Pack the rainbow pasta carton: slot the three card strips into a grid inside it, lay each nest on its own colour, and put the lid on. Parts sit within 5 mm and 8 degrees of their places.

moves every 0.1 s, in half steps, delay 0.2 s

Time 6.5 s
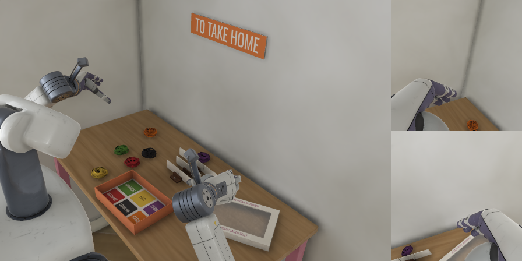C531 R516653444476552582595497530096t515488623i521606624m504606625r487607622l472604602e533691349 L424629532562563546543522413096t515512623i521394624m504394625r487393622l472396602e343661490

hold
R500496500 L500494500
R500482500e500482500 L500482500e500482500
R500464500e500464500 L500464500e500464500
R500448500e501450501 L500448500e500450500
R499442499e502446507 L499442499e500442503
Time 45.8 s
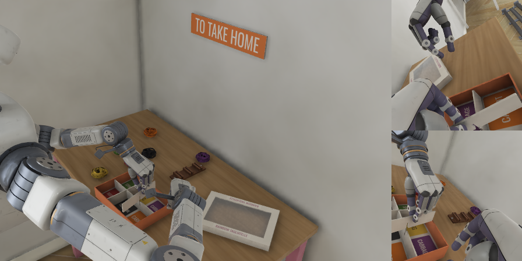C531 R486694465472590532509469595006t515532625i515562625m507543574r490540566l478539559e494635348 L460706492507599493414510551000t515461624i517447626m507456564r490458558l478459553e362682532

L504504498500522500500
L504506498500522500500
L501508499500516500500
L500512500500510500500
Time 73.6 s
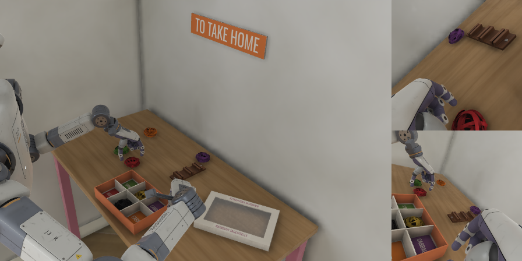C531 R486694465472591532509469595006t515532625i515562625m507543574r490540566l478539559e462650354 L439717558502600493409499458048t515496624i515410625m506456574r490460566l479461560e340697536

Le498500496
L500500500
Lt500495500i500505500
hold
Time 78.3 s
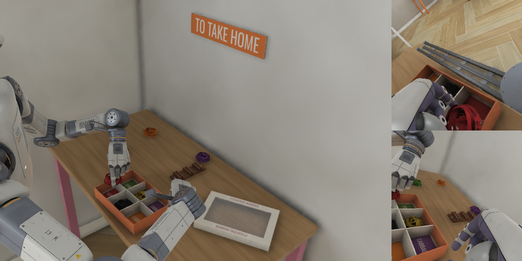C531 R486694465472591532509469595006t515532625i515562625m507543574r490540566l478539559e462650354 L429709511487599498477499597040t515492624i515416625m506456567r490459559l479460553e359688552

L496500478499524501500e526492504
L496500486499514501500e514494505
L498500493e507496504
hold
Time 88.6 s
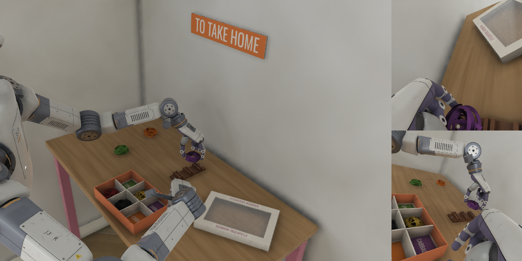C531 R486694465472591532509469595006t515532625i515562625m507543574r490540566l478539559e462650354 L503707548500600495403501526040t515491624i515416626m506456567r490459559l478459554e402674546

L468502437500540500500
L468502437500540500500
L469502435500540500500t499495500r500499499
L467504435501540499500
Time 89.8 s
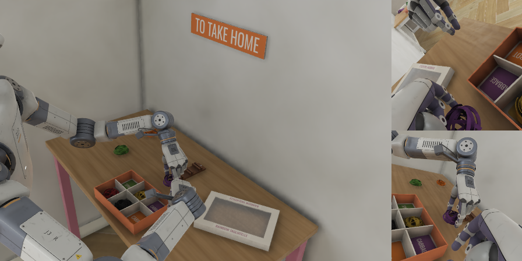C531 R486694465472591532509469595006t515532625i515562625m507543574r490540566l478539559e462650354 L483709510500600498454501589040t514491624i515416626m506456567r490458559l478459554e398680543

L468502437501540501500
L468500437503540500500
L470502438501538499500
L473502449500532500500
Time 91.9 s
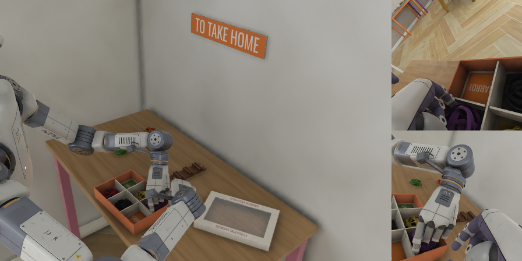C531 R486694465472591532509469595006t515532625i515562625m507543574r490540566l478539559e462650354 L470716488500600500502500600040t515491624i515416626m506456567r490458559l478459554e399684535

L503522500
L500512500
L500504500
hold
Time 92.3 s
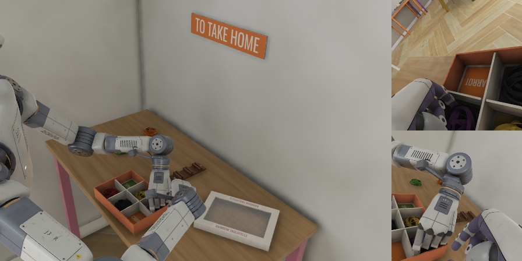C531 R486694465472591532509469595006t515532625i515562625m507543574r490540566l478539559e462650354 L471721488500600500502500600040t515491624i515416626m506456567r490458559l478459554e399685535

hold
Lt500497500i500503500
L500500500t499500500i500501500
Lt500502500i500498500
hold
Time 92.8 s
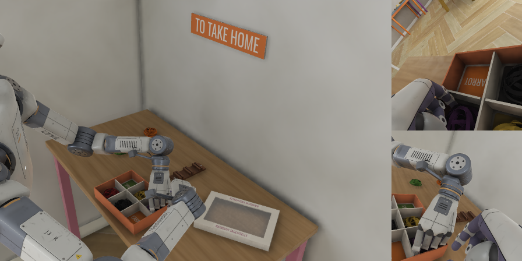C531 R486694465472591532509469595006t515532625i515562625m507543574r490540566l478539559e462650354 L471722488500600500502500600040t515491624i515416626m506456567r490458559l478459554e399685534

L500494500t500502500i500498500
L500484500t500503500i500497500
L500474500
L500466500i500498500m500500504r500500502l500501502
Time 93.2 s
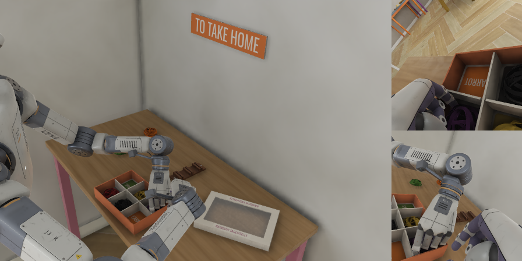C531 R486694465472591532509469595006t515532625i515562625m507543574r490540566l478539559e462650354 L471721488500600500502500600043t515493625i515414626m506456567r490458559l478459554e399685534

L499454504500498500500t500501500m500500506r500499503l501502503
L498438511500496500500i500499500m500500506r500499504l501501504
L495442536499486501500r500500502l501501503
L490466571499474501500m500500502r500500502
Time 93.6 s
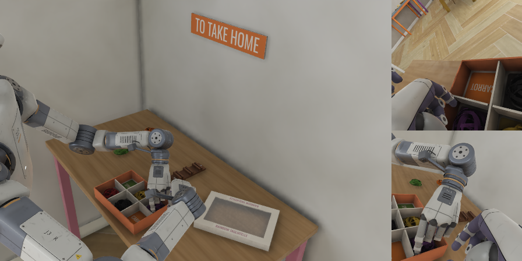C531 R486694465472591532509469595006t515532625i515562625m507543574r490540566l478539559e462650354 L471713488500600500501500600047t515495625i515411626m506457571r490458561l478461556e400683536

L484492599499464501500r500501501l500500502
L482502610499460501500r500501501l500500501
L484502611499458501500r500501501
L486502608499458501500r500501501
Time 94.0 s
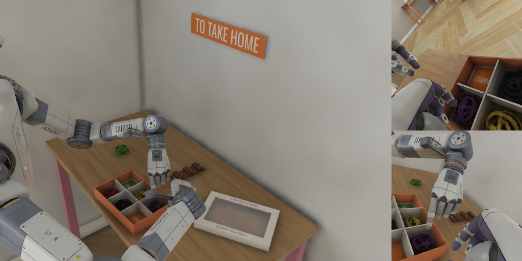C531 R486694465472591532509469595006t515532625i515562625m507543574r490540566l478539559e462650354 L469707503500600499483500598047t515496625i515411626m506457574r490458564l479461559e395682543

L483502609499458501500r500501501
L483502609499460501500r500501501
L483502609499460501500r500501501
L483502609499460501500
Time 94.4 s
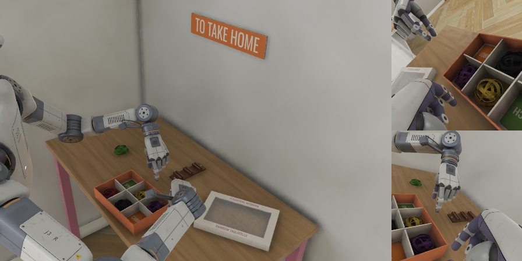C531 R486694465472591532509469595006t515532625i515562625m507543574r490540566l478539559e462650354 L466708524499600498455501589047t515496625i515411626m506457574r490459565l479461559e382682552

L483502609499458501500
L485502607499460501500
L483502609499458501500e463492518
L483502609500460500500
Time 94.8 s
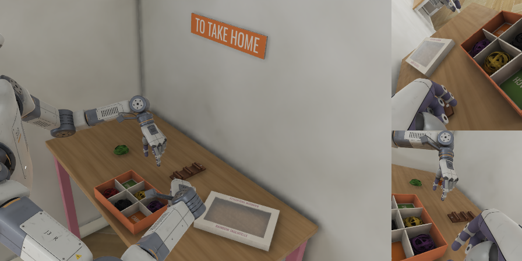C531 R486694465472591532509469595006t515532625i515562625m507543574r490540566l478539559e462650354 L463708546499600496432502574047t515496625i515411626m506457574r490460566l479461559e372680558

L483502609501460501500
L483502609500460503500
L483500606499458501500
L485500607500458500500
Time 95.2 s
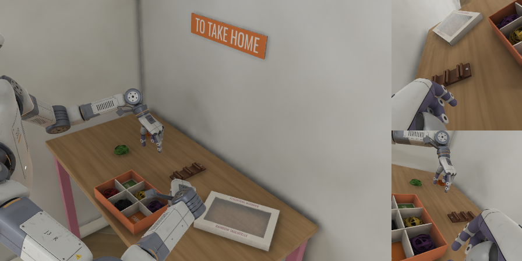C531 R486694465472591532509469595006t515532625i515562625m507543574r490540566l478539559e462650354 L459708567499600495415502552047t515496625i515411626m506457574r490460566l479461559e365677562

L483502609500460500500
L483502609499460501500
L483502609499458501500
L485500607500458503500
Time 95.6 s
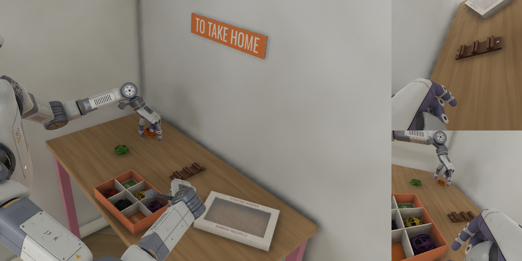C531 R486694465472591532509469595006t515532625i515562625m507543574r490540566l478539559e462650354 L456708589500600494404502526047t515496625i515411626m506457574r490460566l479461559e362674565

L483500606501460501500
L484500601500462500500
L486502587500468500500
L490500566500476500500
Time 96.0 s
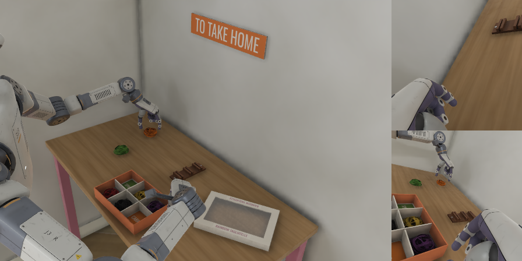C531 R486694465472591532509469595006t515532625i515562625m507543574r490540566l478539559e462650354 L453708610501600493400501499047t515496625i515411626m506457574r490460566l479461559e363671568

L494500540501486501500
L498500517501492501500
hold
hold
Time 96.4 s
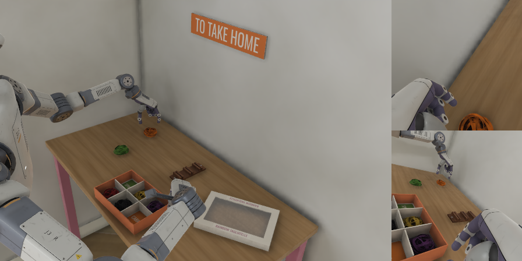C531 R486694465472591532509469595006t515532625i515562625m507543574r490540566l478539559e462650354 L451709621501600493401500484047t515496625i515411626m506457574r490460566l479461559e366668570

L500516497
L501534499
L501552499
L501554499
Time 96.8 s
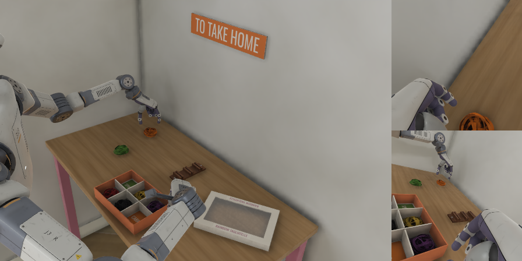C531 R486694465472591532509469595006t515532625i515562625m507543574r490540566l478539559e462650354 L451710621501600493401500483047t515496625i515411626m506457574r490460566l479461559e366668569

L500552497
L500542500
L500526500
hold
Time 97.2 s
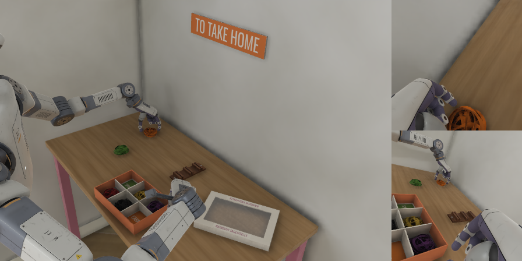C531 R486694465472591532509469595006t515532625i515562625m507543574r490540566l478539559e462650354 L451720621501600493401500483047t515496625i515411626m506457574r490460566l479461559e368670567

hold
Lt500496500i500503500
hold
Lt500496500i500503500
Lt500496500i500504500
hold
Lt500499500i500501500
Lt501495500i501504500m500500498r500499498l500500498
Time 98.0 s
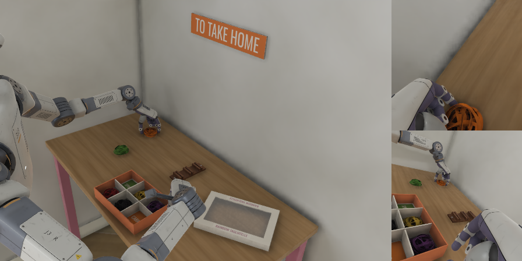C531 R486694465472591532509469595006t515532625i515562625m507543574r490540566l478539559e462650354 L451723621501600493401500483042t515492624i515414626m506457574r490460566l479461559e368671567

Lm500500497r500500497l501500497
Lt500494500i500505500m500500497r500500497
Li500506500m500500497r500500497l501499497
Lm500500497r500500497
Lm500500497r500499498
Lm500500497r500499498l500499498
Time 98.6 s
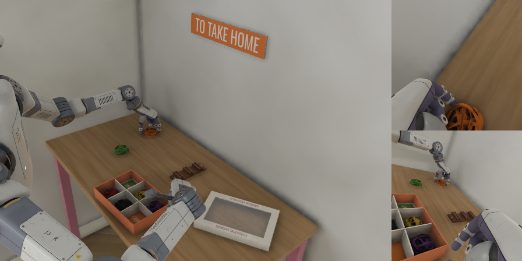C531 R486694465472591532509469595006t515532625i515562625m507543574r490540566l478539559e462650354 L451723621501600493401500483041t515492624i515415626m506457570r490460562l479461556e368671567

hold
L500492500
L500478500
L500452497
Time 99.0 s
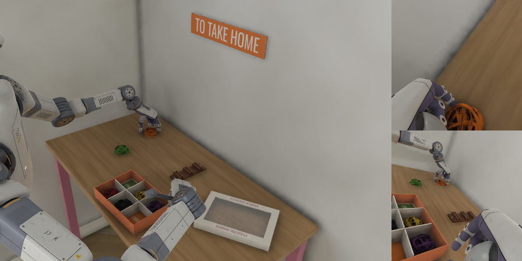C531 R486694465472591532509469595006t515532625i515562625m507543574r490540566l478539559e462650354 L451723621501600493401500483041t515492624i515415626m506456567r490459560l479459554e368671567

L500426494
L501424472500502500500
L503444433500504500500
L505472395
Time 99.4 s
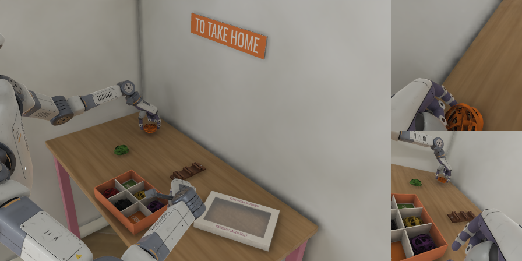C531 R486694465472591532509469595006t515532625i515562625m507543574r490540566l478539559e462650354 L451714620501600493401500483041t515492624i515415626m506457566r490459559l479459553e366670568

L505490381499504499500
L505500381499504499500
L505504378497506500500t501494500m500499500r500499499
L506502379499506501500
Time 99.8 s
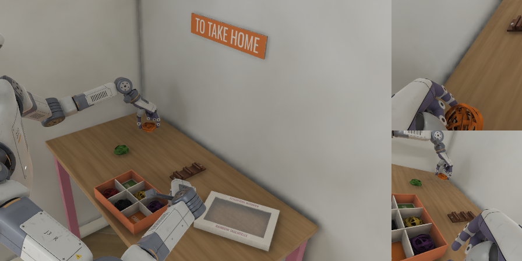C531 R486694465472591532509469595006t515532625i515562625m507543574r490540566l478539559e462650354 L452707604501600494401500485041t515492624i515415626m506457566r490459559l479459553e357673567

L505502378
L506502379500504500500
L505504378500506500500
L506502379e502532467
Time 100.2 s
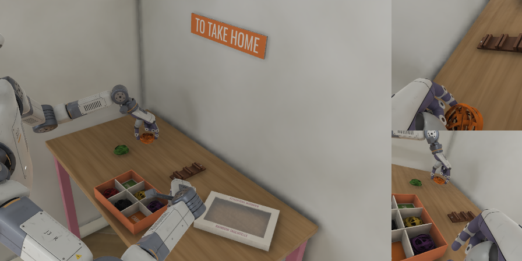C531 R486694465472591532509469595006t515532625i515562625m507543574r490540566l478539559e462650354 L453707580501600494401500488041t515491624i515415626m506456566r490458559l479459553e351678562

L505504378497504500500e508534464
L506502379497504500500e515534462
L506502379499506501500
L506502379500506500500
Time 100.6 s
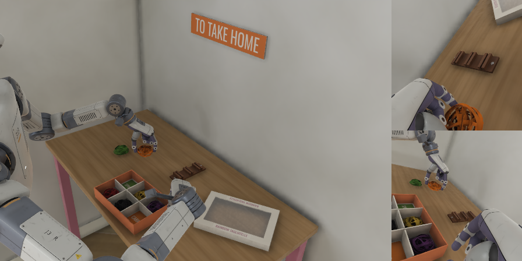C531 R486694465472591532509469595006t515532625i515562625m507543574r490540566l478539559e462650354 L454708555501600494400500491041t515491624i515415626m506456566r490458559l479459553e351684556

L506502379500506500500
L505502378
L505502378500504500500
L506502379500504500500
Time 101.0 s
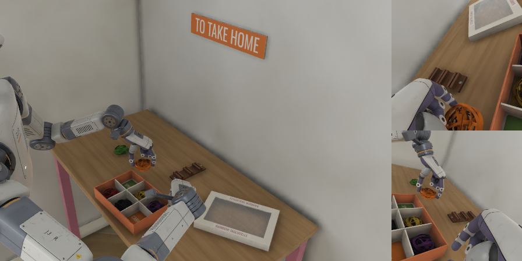C531 R486694465472591532509469595006t515532625i515562625m507543574r490540566l478539559e462650354 L455708532500600493400500495041t515491624i515415626m506456566r490458559l479459553e355690549

L505502378497506500500
L506502379
L505504381500504500500
L506502379500504500500
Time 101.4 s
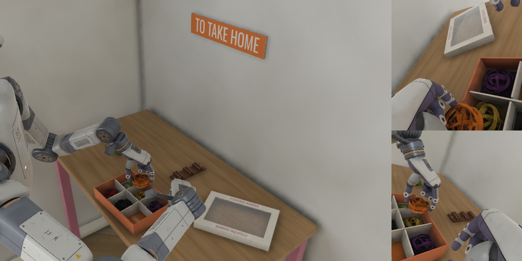C531 R486694465472591532509469595006t515532625i515562625m507543574r490540566l478539559e462650354 L456709507500600493400500498041t515491624i515415626m506456566r490458559l479459553e362697538

L505502384500506500500
L504502402
L503502428500504500500e530500476
L500500457e526494501
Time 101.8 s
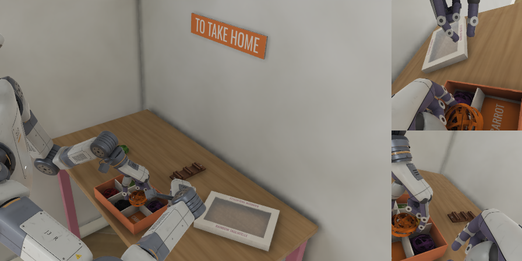C531 R486694465472591532509469595006t515532625i515562625m507543574r490540566l478539559e462650354 L457709484500600493400500500041t515491624i515415626m506456566r490458559l479459553e370701525

L500500482e515494511
hold
hold
hold
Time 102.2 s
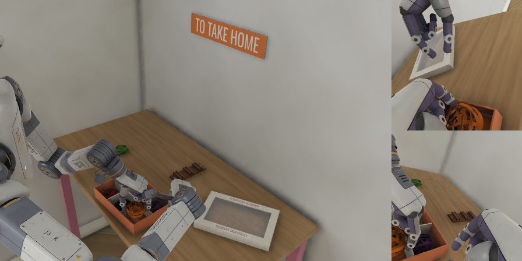C531 R486694465472591532509469595006t515532625i515562625m507543574r490540566l478539559e462650354 L457709474500600493400500502041t515491624i515415626m506456566r490458559l479459553e375701522

L500512503
L499526504
L497532506
L499528504
L500520508
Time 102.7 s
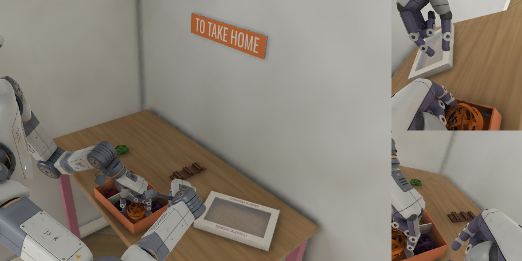C531 R486694465472591532509469595006t515532625i515562625m507543574r490540566l478539559e462650354 L457712474500600493400500502041t515491624i515415626m506456566r490458559l479459553e373701522

L502512510
L502514504
L501524493
L500528492
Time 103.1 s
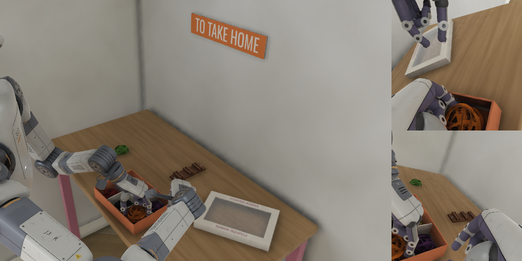C531 R486694465472591532509469595006t515532625i515562625m507543574r490540566l478539559e462650354 L457716475500600493400500502041t515491624i515415626m506456566r490458559l479459553e371701524

L500526494
L500516500
hold
hold
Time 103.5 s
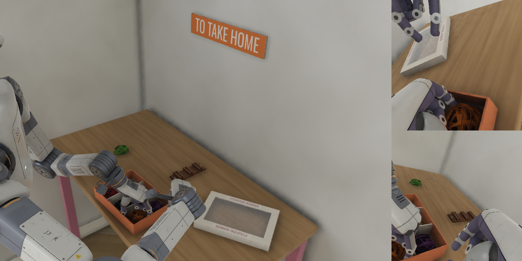C531 R486694465472591532509469595006t515532625i515562625m507543574r490540566l478539559e462650354 L457721474500600493400500502041t515491624i515415626m506456566r490458559l479459553e369702523

hold
Lt500497500i500503500
Lt501500500i500501500
Lt500502500i500498500
Lt500502500i500498500
hold
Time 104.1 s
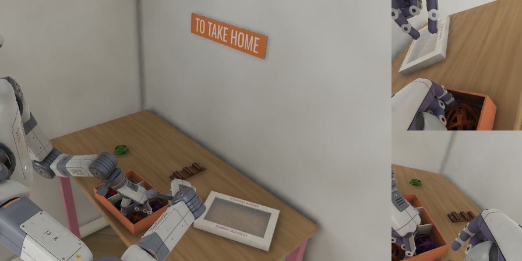C531 R486694465472591532509469595006t515532625i515562625m507543574r490540566l478539559e462650354 L457722474500600493400500502042t515492624i515415626m506456566r490458559l479459553e368702523

hold
L500494500t500503500i500497500m500501503r500500502l500500502
L500484500t500504500m500501505r500502503l500502503
L500474500i500497500m500500505r500503504l501502503
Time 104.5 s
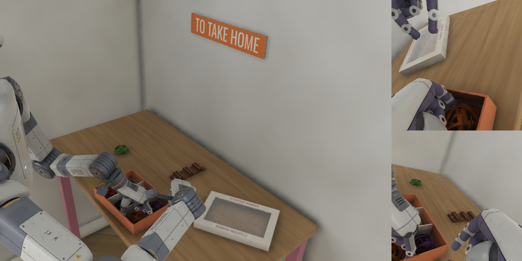C531 R486694465472591532509469595006t515532625i515562625m507543574r490540566l478539559e462650354 L457722474500600493400500502044t515494624i515413626m506456566r490458559l479459553e368702523

L500466500m500500504r500502503l500501503
L499454504500498500500t500497500i500503500m500500503r500500504l500500503
L496438510500496500500t500491500i500508500m500501500r499499501l500500501
L489444536500486500500t501486500i501514500m500500497r500499498l500499498
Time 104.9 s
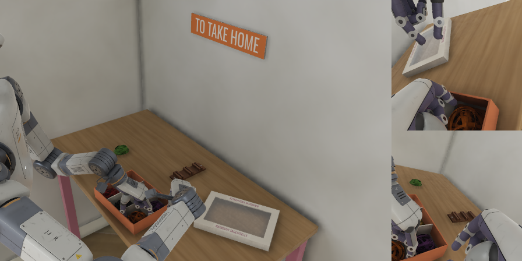C531 R486694465472591532509469595006t515532625i515562625m507543574r490540566l478539559e462650354 L457717475500600493400500502049t515497625i515410626m506456572r491461563l479461557e370702523

L477468574500474500500t500503500i500497500m500500501r500500502l500500501
L466494604501462501500r500500502
L461502615501460501500l500500502
L461502615500458500500e437492543
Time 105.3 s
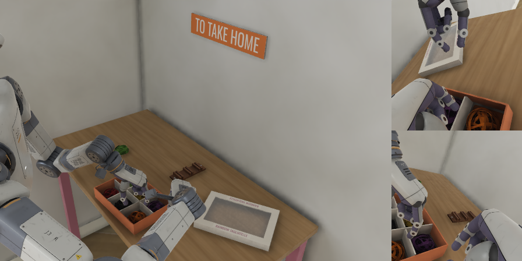C531 R486694464472590532509469595006t515532625i515562625m507543574r490540566l478539559e462650354 L455707481501600493400500493035t516488625i515419626m506457572r490460563l478461557e371701524

L464502615500458500500r500500501e437488540
L464502613500460500500
L464502613501460501500
L462504614501460501500
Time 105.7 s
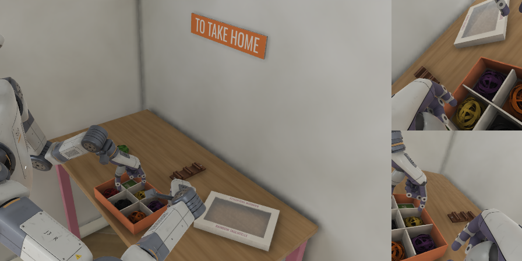C531 R486694465472591532509469595006t515532625i515562625m507543574r490540566l478539559e462650354 L448708504503600493406500466048t515496625i515411626m506457574r490460566l478461559e358700532

L462502614501458501500
L462502614500458500500
L464502615501458501500
L465502614501460501500e464484519
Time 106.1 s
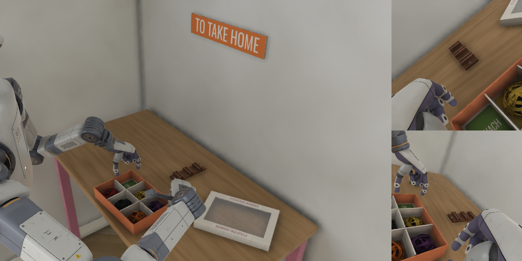C531 R486694465472591532509469595006t515532625i515562625m507543574r490540566l478539559e462650354 L441708526504600494419500441048t515497625i515411626m506457574r490460566l478461559e347697537

L464502613501460501500e470484519
L464502613500460500500e473486516
L462502614500458500500
L465502611503460500500
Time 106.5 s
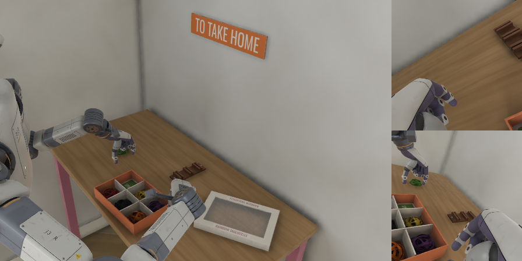C531 R486694465472591532509469595006t515532625i515562625m507543574r490540566l478539559e462650354 L434708549505600495438500421048t515497625i515411626m506457574r490460566l478461559e340694541

L466502607501462501500
L471502589501468501500
L478500566500476500500
L487500539501486501500
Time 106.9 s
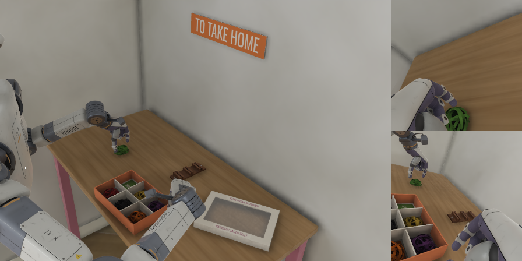C531 R486694465472591532509469595006t515532625i515562625m507543574r490540566l478539559e462650354 L427709571507600497462500408048t515497625i515411626m506457574r490460566l478461559e337692542

hold
L499500504501498501500
hold
hold
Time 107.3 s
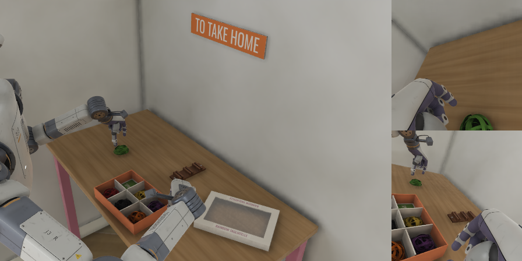C531 R486694465472591532509469595006t515532625i515562625m507543574r490540566l478539559e462650354 L423709581506600498473500404048t515497625i515410626m506457574r490460566l478461559e337692543

L500516500
L500534500e487502491
L499552499e484506485
L499554499e483506483
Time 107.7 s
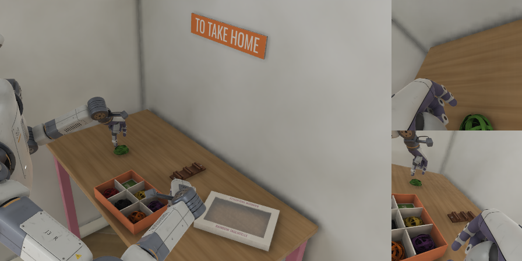C531 R486694465472591532509469595006t515532625i515562625m507543574r490540566l478539559e462650354 L423711581506600498473500404048t515497625i515410626m506457574r490460566l478461559e337692543

L500552497e488508481
L500542500501498499500e491506486
L501524499
L500510500
